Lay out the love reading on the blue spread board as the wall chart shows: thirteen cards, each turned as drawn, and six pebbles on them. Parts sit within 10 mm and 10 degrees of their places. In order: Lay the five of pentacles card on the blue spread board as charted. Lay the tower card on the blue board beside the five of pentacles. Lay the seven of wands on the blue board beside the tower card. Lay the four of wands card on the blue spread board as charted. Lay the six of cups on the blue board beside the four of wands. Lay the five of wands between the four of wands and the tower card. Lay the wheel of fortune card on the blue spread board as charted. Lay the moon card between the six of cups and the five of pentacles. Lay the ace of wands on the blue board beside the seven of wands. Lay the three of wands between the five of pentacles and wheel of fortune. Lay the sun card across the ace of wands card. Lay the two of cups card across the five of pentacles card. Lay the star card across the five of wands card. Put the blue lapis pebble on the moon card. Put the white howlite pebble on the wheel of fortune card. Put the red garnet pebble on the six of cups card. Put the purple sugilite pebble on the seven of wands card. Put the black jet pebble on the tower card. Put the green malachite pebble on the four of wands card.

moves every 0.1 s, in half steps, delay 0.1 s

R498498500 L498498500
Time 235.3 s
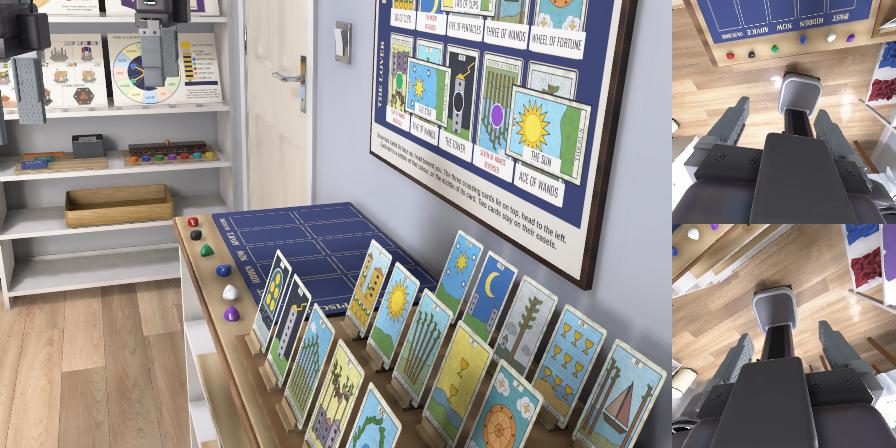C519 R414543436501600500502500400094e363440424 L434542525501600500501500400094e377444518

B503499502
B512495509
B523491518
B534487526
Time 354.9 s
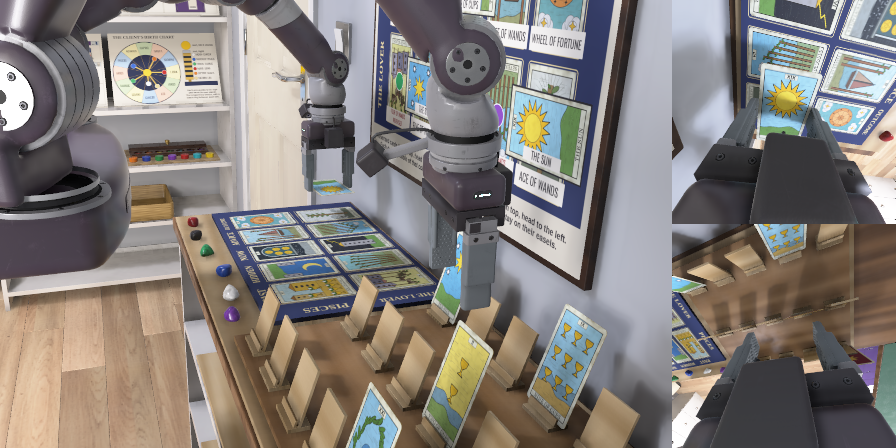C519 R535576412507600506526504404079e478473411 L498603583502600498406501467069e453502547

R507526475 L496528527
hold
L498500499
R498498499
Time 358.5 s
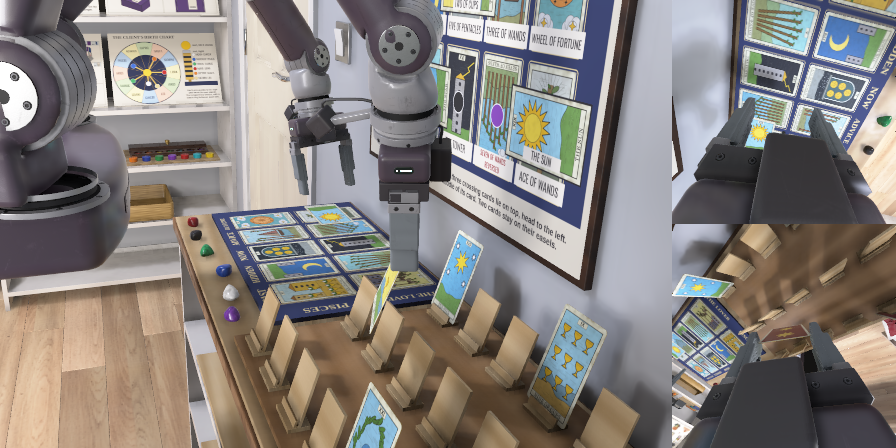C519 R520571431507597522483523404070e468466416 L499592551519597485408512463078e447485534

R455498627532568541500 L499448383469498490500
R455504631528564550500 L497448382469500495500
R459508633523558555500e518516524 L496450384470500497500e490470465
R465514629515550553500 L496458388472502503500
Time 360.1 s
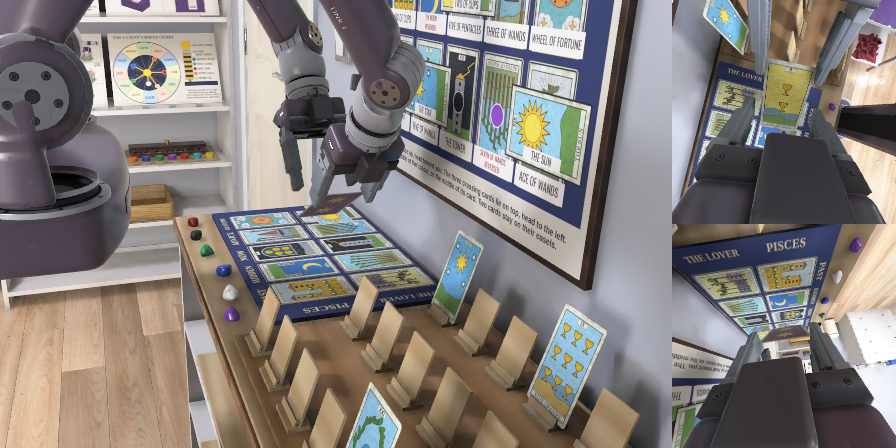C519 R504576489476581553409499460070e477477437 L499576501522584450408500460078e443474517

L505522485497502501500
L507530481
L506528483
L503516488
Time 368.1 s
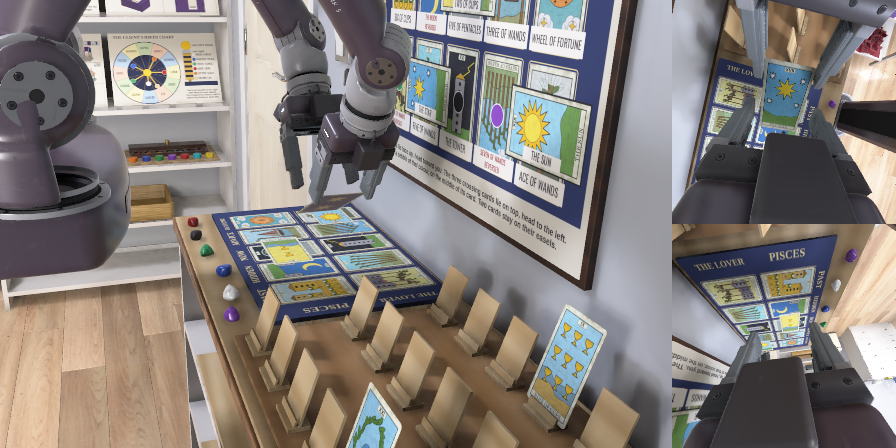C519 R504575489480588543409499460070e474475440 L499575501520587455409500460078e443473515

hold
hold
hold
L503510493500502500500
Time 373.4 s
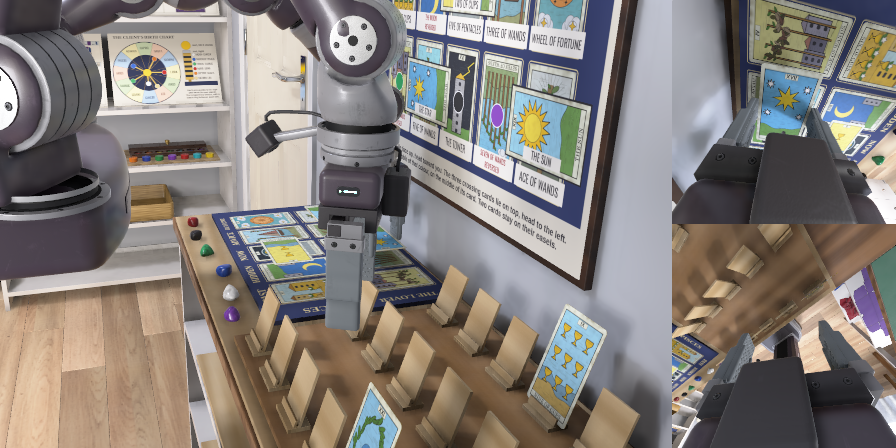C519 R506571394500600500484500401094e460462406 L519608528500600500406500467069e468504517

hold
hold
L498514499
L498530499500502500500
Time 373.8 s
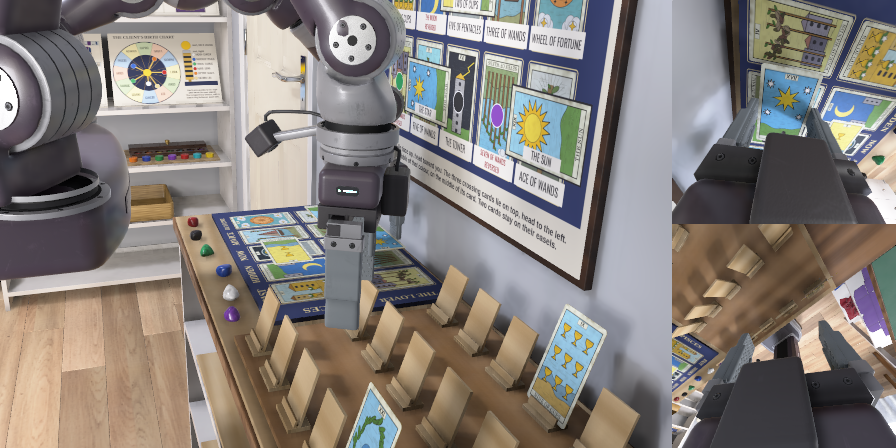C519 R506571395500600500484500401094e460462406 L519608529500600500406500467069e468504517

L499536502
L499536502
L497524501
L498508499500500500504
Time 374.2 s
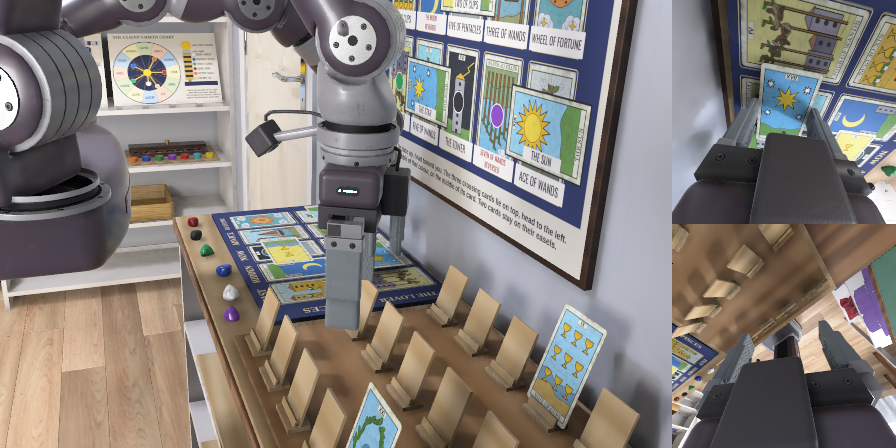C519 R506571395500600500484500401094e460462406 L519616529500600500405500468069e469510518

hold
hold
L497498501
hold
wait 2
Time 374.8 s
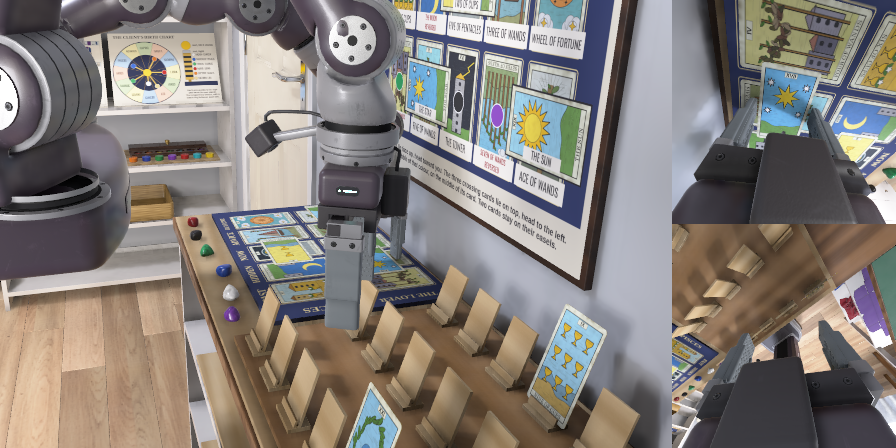C519 R506571395500600500484500401094e460462406 L519617529500600500405500468073e470511518

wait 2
L490476498501498498500
L476454495502492501500
L438454487500468504500
L402466479498442508468
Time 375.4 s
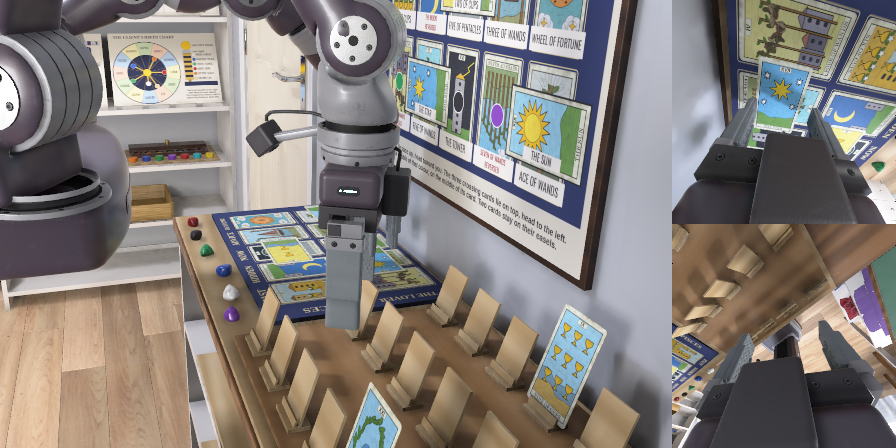C519 R506571395500600500484500401094e460462406 L516611528500600501407500462073e468506517

L394478478500428509500
L398490478499422511500
L406496479500420513500
L410498481502418514500
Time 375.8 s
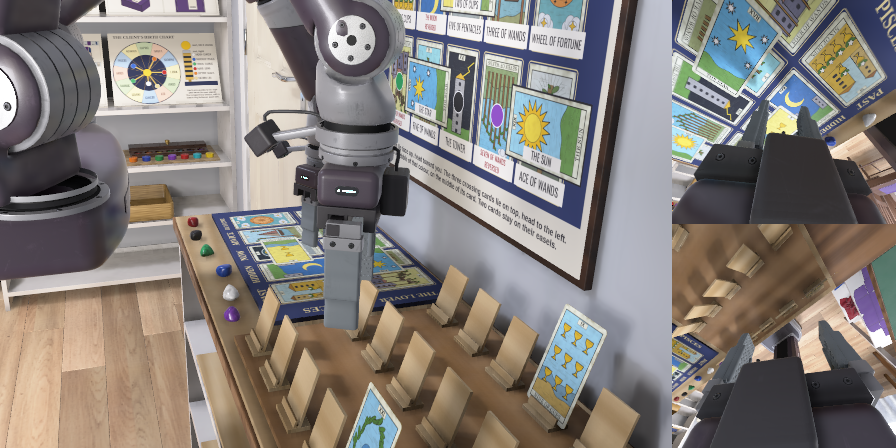C519 R506571395500600500484500401094e460462406 L492607522493600498447495416041e459491515

L410498481505418513500
L404498478507418514500
L396498477507420514500
L394500476507426514500
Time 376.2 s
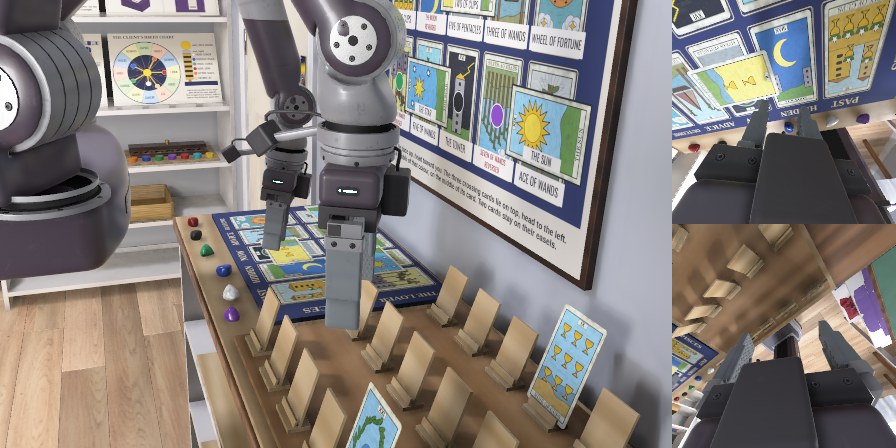C519 R506571395500600500484500401094e460462406 L475607518487599496498496400041e455487515

L412506482506446511500
L436510486503468508500
L466506493
hold
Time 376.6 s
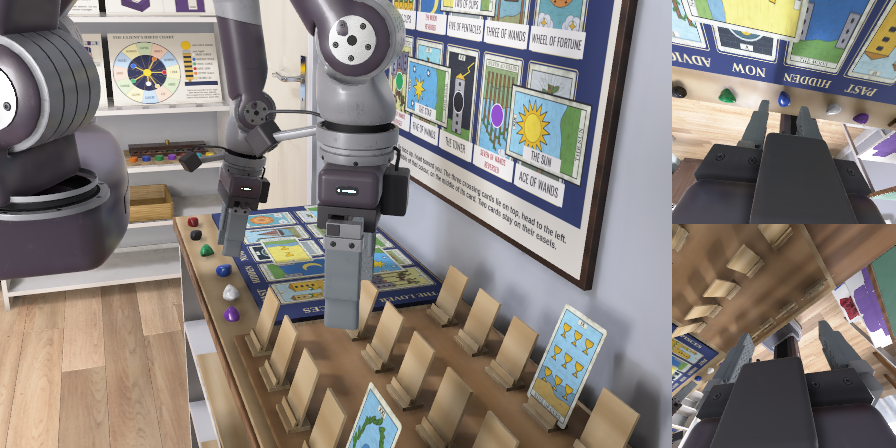C519 R506571395500600500484500401094e461462406 L458609514482598494532500405041e451485514

L496500500500500500500
hold
hold
hold
L496514498499500502500
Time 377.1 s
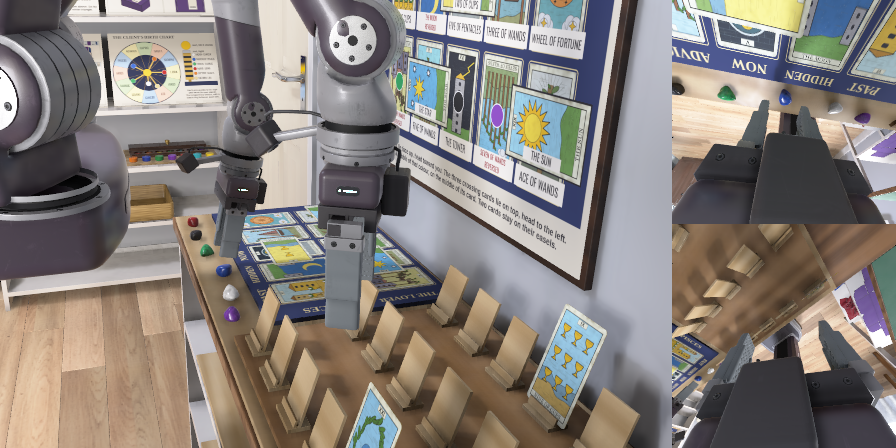C519 R506571395500600500484500401094e461462406 L458609514482598494532500405041e451485514

L495532498
L493540497
L492538498500500500500
L494524499
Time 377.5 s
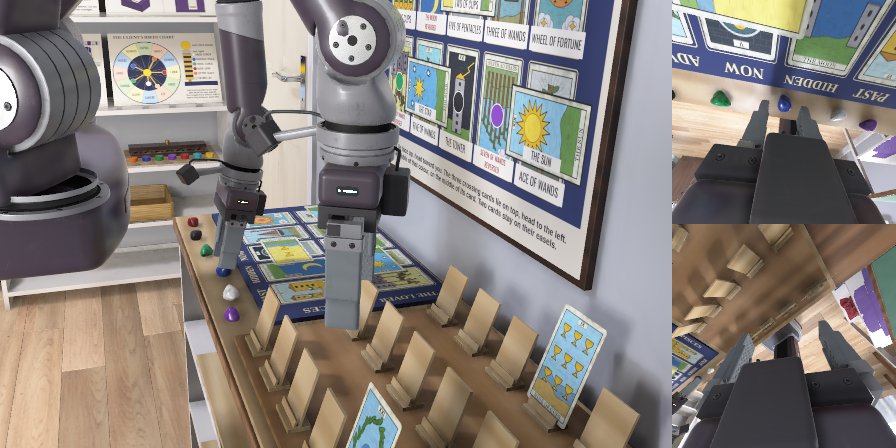C519 R506571395500600500484500401094e460462406 L457615514481598493532500405041e454490515

L494510499500500500475
hold
hold
L498498499500500500494
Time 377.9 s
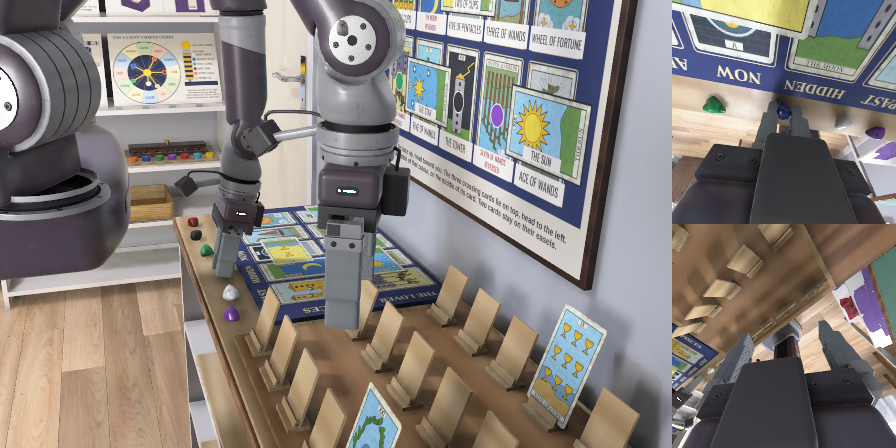C519 R506571395500600500484500401094e460462406 L456618514480598494532500405020e456493515

hold
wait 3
L499484502
L505468504499500497500
L531452505501500494500
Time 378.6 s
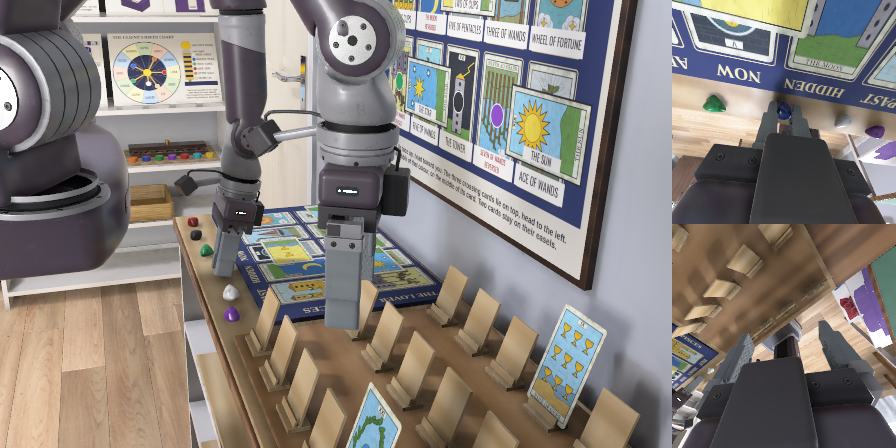C519 R506571395500600500484500401094e460462406 L456617514480598494532500405020e455492515

L562446509503500493500
L592462511504500491500
L611486511504500486500
L602516512504500486500
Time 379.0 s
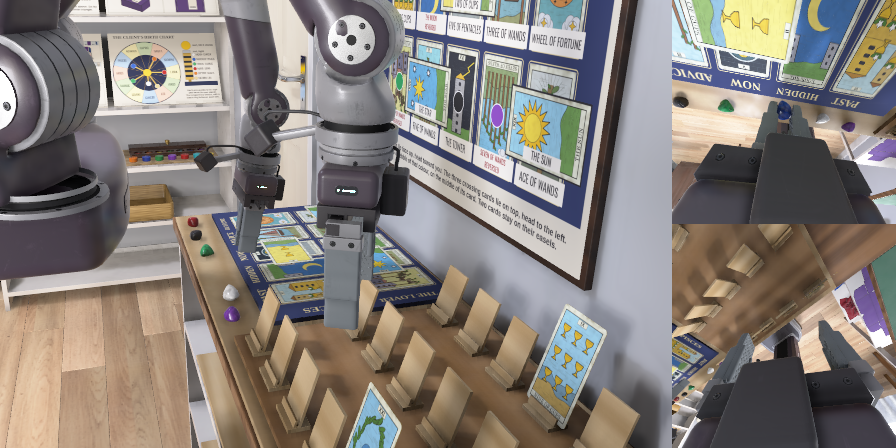C519 R505571395500600500484500401094e461462406 L469607515486599495532500405020e453485513

L581534511503500488500
R497498501 L548538506
L515530500
L500518500
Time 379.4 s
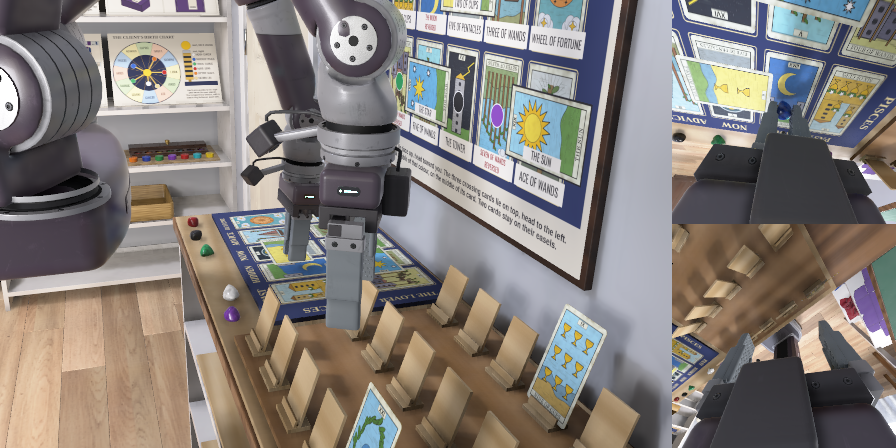C519 R506571395500600500484500401094e460462406 L486613517492600497532500405020e460493513

L497508501501500498510
L497502501500500500509
L498500499
hold
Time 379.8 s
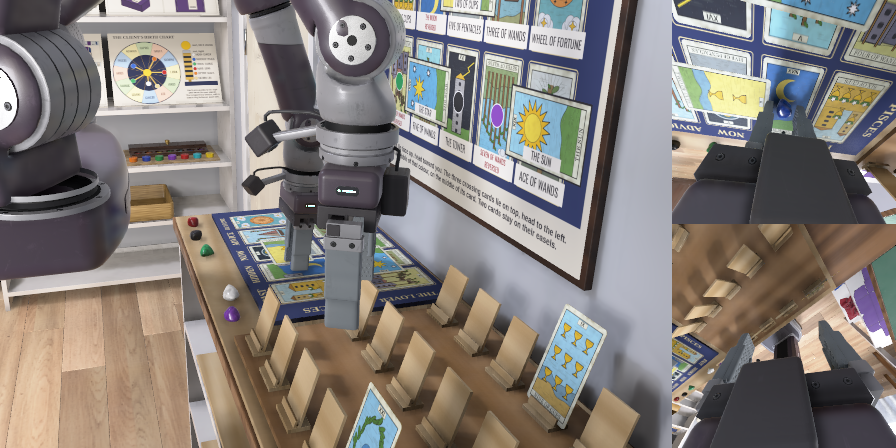C519 R506571395500600500484500401094e460462406 L487616517493600498532500405029e461495513

hold
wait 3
L493476497
L484456486500500500513
L456456458498500504500
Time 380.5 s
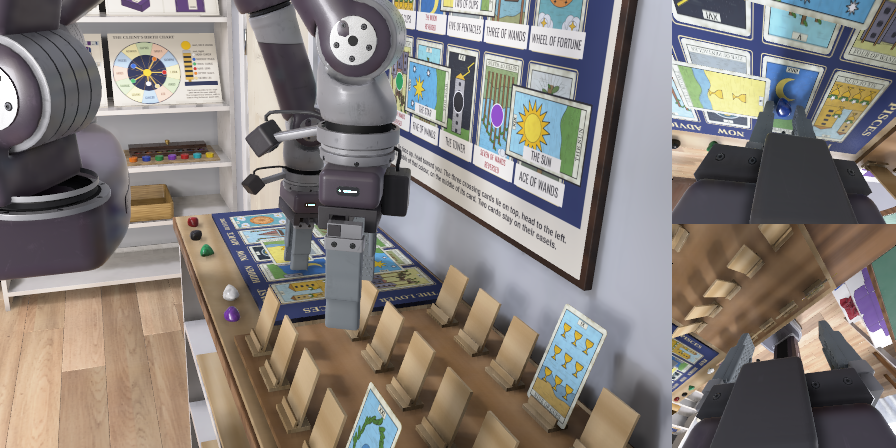C519 R506571395500600500484500401094e460462406 L486614517493600497532500405029e460494513

L429466430495500506500
L416482415495500511500
L414496414497500512500
L431506433498500510500
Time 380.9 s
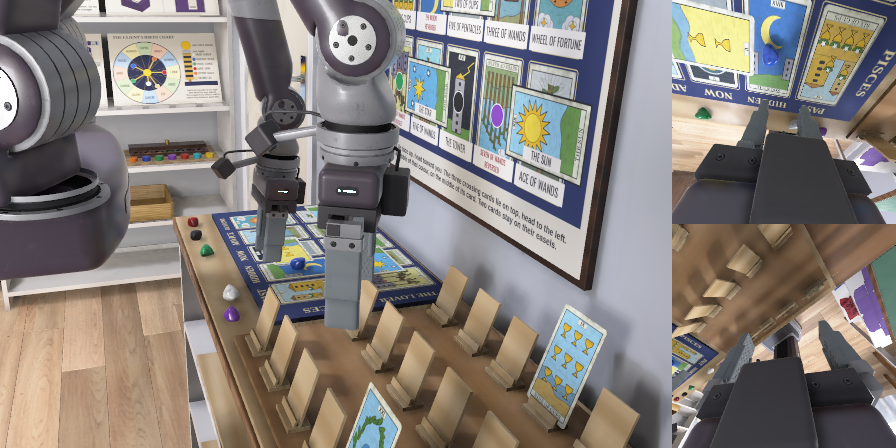C519 R506571395500600500484500401094e461462406 L471607501488599496532500405042e453484502

L454510457
L477508478
hold
hold
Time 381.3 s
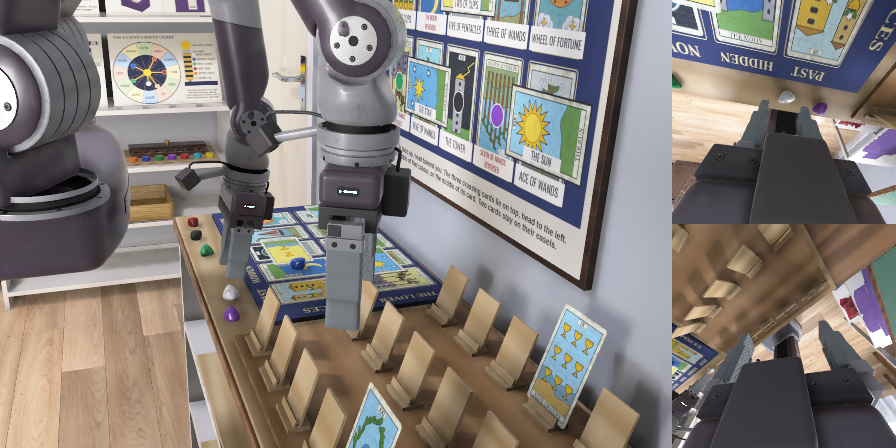C519 R506571395500600500484500401094e461463406 L463609493485599495532500405042e453485497

hold
hold
L497516497
L494532493
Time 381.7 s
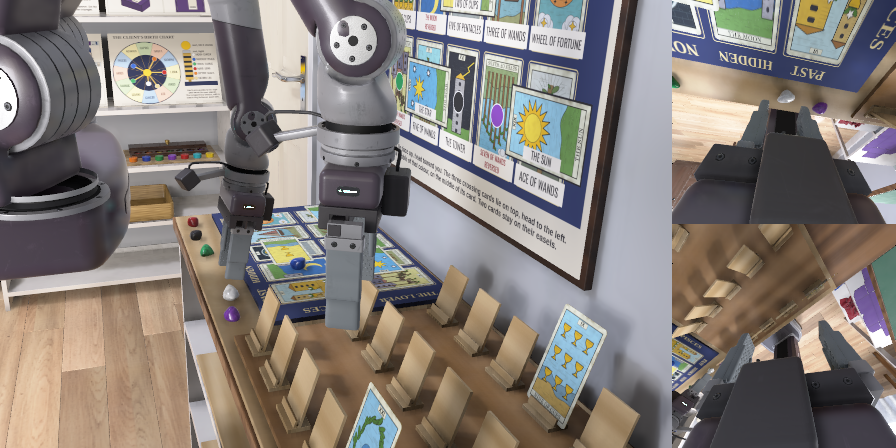C519 R506571395500600500484500401094e461463406 L463609493485599495532500405042e453485497

L494540495
L493540497
L494526499
L496510500500500500474
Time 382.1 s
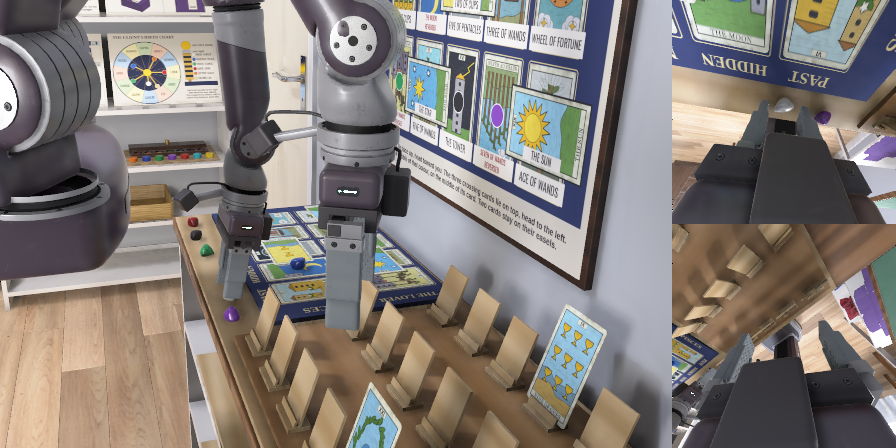C519 R506571395500600500484500401094e461462406 L463617491484599495532500405042e456492496

L497502501
L497498501497500501500
L497498501
L497498501500500500500
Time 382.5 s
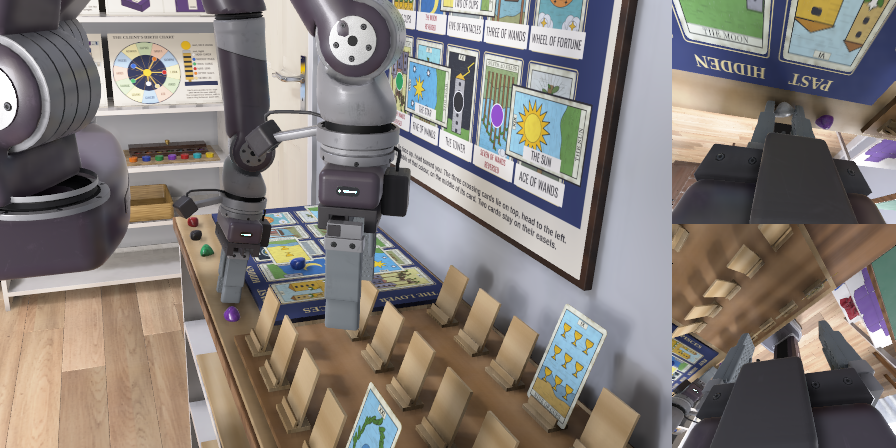C519 R506571395500600500484500401094e461463406 L462618491484598494532499405026e457494496

hold
hold
hold
hold
L499482502
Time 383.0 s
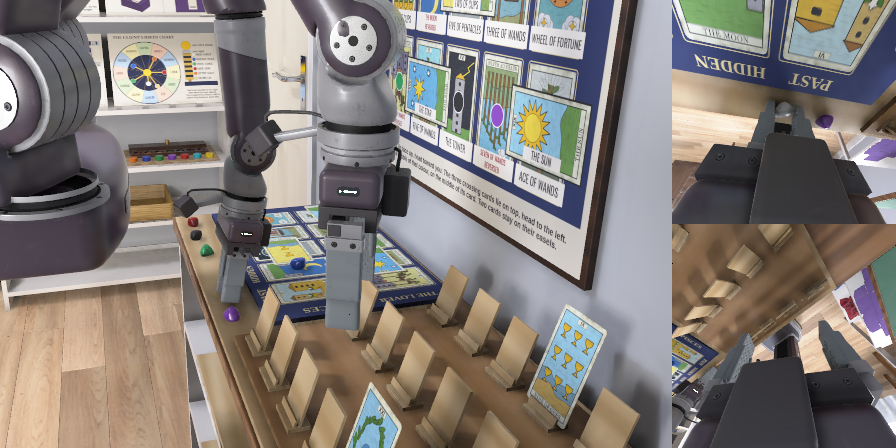C519 R506571395500600500484500401094e461463406 L462618491484598494532500405026e457493496

L499464511501500498500
L500452539500500496500
L500448572497500497500
L501464599497500497500
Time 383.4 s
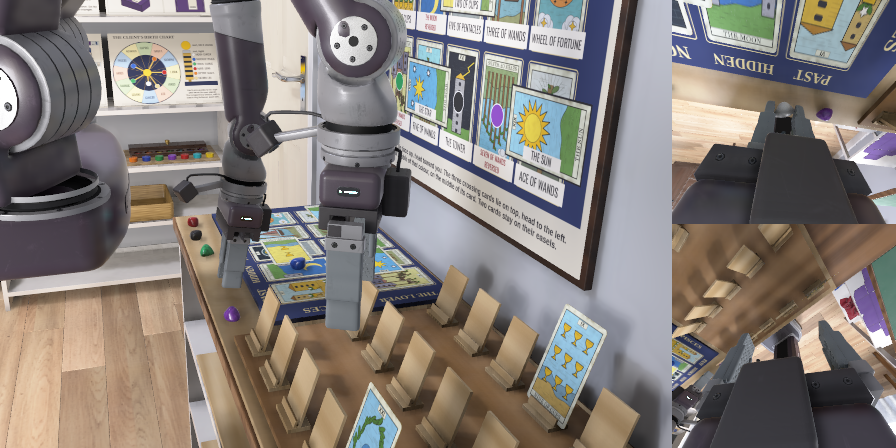C519 R506571394500600500484500401094e461462406 L462610497486599493532498405026e452485503

L502484615500500496500
L504496621502500495500
L504498621502500495500
L503498622504500495500
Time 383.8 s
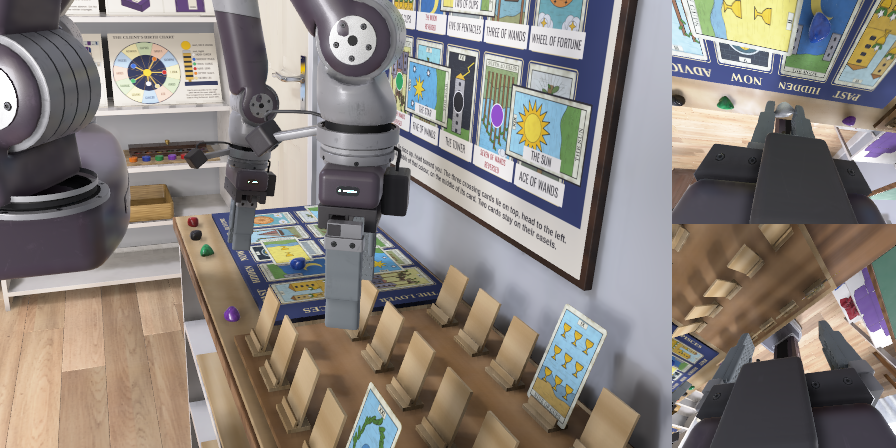C519 R506571395500600500484500401094e461463406 L464607518489599491533495406026e449483517

L503498622506500496500
L503498624508500497500
L503500624508500497500
L503502622
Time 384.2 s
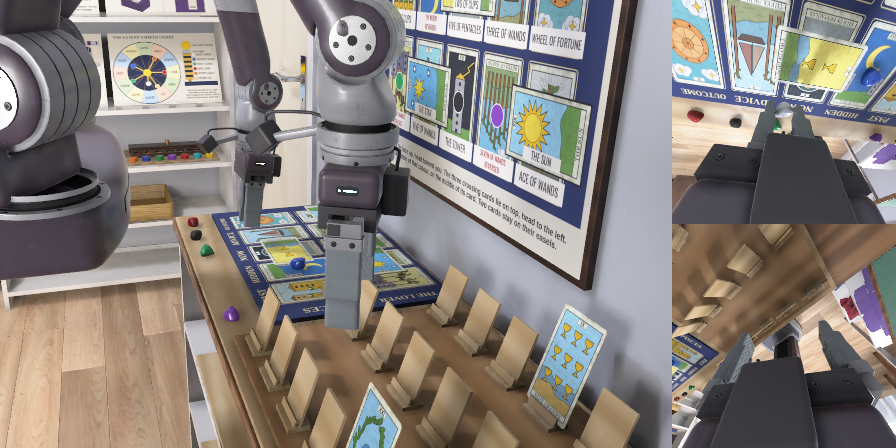C519 R506571395500600500484500401094e461462406 L464606545492599493533496406026e445485534

L504506621505502498500
L503520609507502499500
L500534590
L500538553
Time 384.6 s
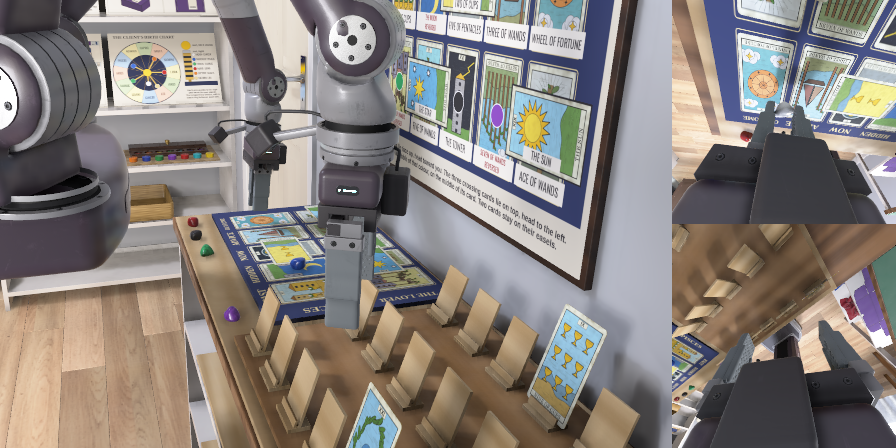C519 R506571395500600500484500401094e460462406 L465610572493600496532499405026e442495549

L500532520
L501520503
L500508500500500500510
L498502499500500500509
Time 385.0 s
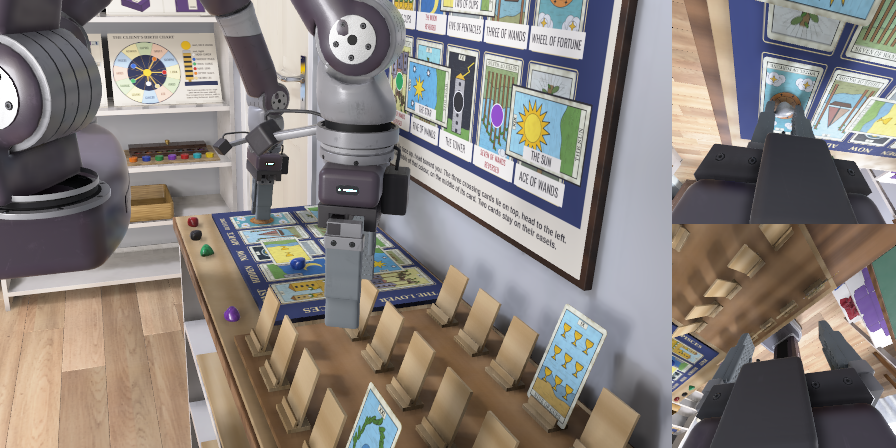C519 R506571395500600500484500401094e460462406 L465615577493600498532500405026e443499551

hold
hold
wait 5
L499498497
hold
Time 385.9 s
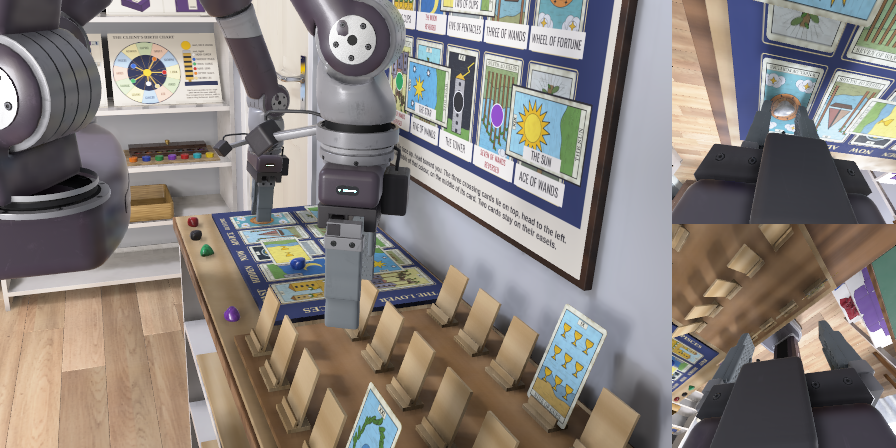C519 R506571395500600500484500401094e460462406 L465616577493600498532500405035e443499552

hold
hold
L494478499
L482456496499500502506
